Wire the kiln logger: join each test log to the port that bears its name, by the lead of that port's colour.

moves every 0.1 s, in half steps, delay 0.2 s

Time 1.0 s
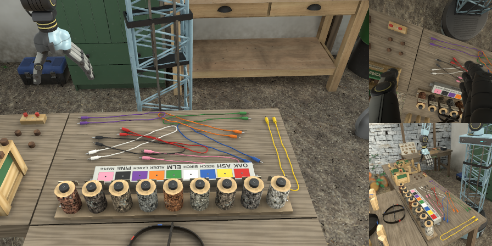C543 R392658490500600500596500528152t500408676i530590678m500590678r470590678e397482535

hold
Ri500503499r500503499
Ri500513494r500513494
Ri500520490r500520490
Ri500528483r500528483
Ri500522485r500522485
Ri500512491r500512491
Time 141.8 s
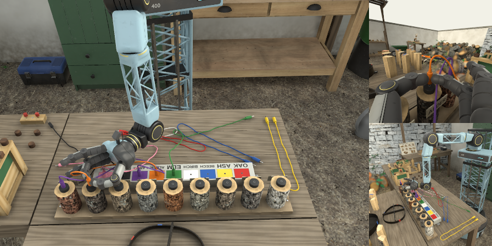C543 R426696401441502420420501560004t500484658i530594676m500511661r470594677e460579476

R502516501t500521486m500467474
hold
R502514501
R502516501
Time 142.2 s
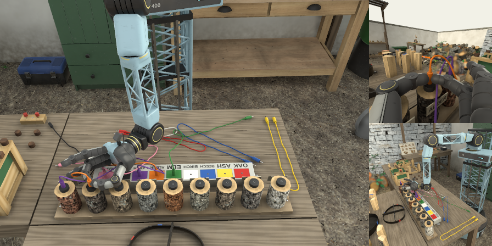C543 R426697401441501420420500560003t500485658i530594676m500511661r470594677e461582475

R502518501
R499502498500500500500
R502502499
hold
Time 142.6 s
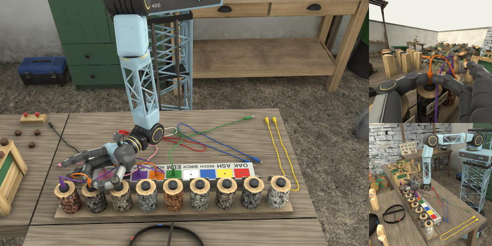C543 R426698401441502420420500559003t500485658i530594676m500511661r470594677e461583475

hold
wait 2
R502502501496500501500
R502500501t500518488i500504498m500471478r500504498
R502498501t500507494i500515492m500486489r500516491
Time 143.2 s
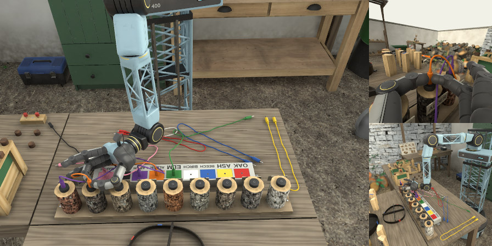C543 R426698401440503420420500560003t500485658i530594676m500511661r470594677e461582475

R503496503t500495499i500522487m500504498r500522487
Rt500492500i500521487m500510499r500517489
Rt500491501i500518487m500512500r500519486
R505502503t500494501r500517485
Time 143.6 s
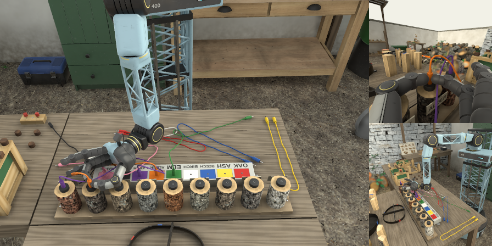C543 R426698401440502420420500560005t500484657i530607670m500512660r470607670e461582475

R518500505m500503500r500509492
R538496510r500500499
R573492516t500501500m500499500r500501499
R602488527t500501500r500504496
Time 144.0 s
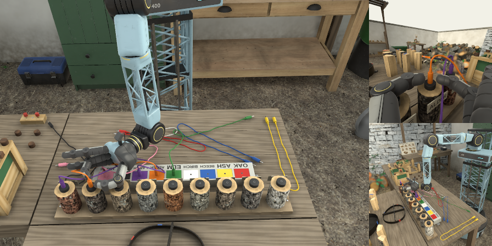C543 R428697402441502420420500559023t500476658i530624657m500523660r470625656e462582475

R615482537
R603476547502500501500r500504496
R533470555517500508500
R455466559536498517500
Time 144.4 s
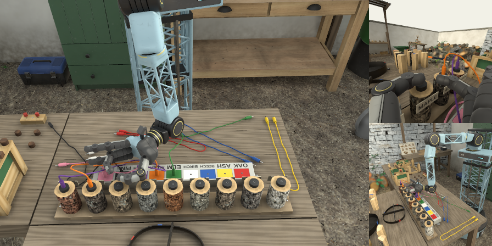C543 R447695408441502419419500559022t500477658i530625657m500522660r470622659e471580475

R413472552555496524500
R412482542567492529500
R421488536574486531500
R423490535575482530500
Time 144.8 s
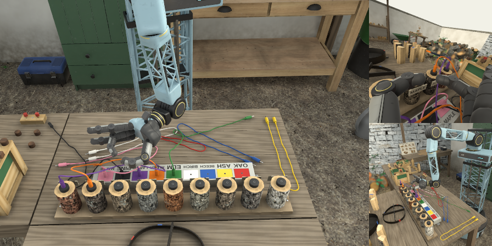C543 R447689418441512420419483556022t500477658i530625657m500522660r470622659e471564478

R421492536574478526500
R424494532574472524500
R424496533573468522500
R425498534570462519500
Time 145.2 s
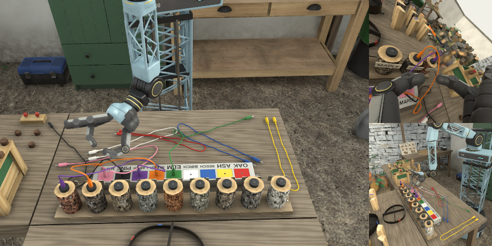C543 R428688427446543428424438520022t500477658i530625657m500522660r470622659e468542485

R424502533569458515500
R424508531567454514500
R427516529564450511500
R430522531562448507500
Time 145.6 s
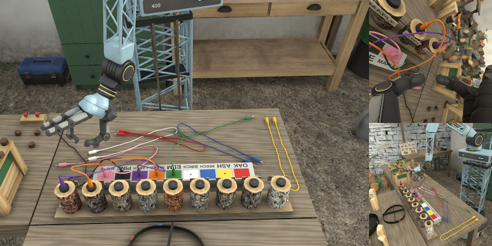C543 R412688434456569443438431464022t500477658i530625657m500522660r470622659e465528493

R433530528557446502500
R438536524551446498500
R446542522544450495500
R457546517538454493500
